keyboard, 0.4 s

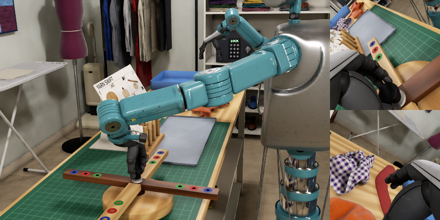R 216 348 1944, 0 100 0, -77 0 63, 96, tips 15 -12 123, 21 106 124, 4 106 125. L -98 513 1051, 2 100 -3, -29 -3 -96, 33, tips 15 -24 124, 24 -72 125, 6 -72 125. Base. Camera 624, -1 30 95, 100 3 0

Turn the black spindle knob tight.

L> s2 q46 z11 thumb 0 6 0 index 0 -5 0 middle 0 -3 0
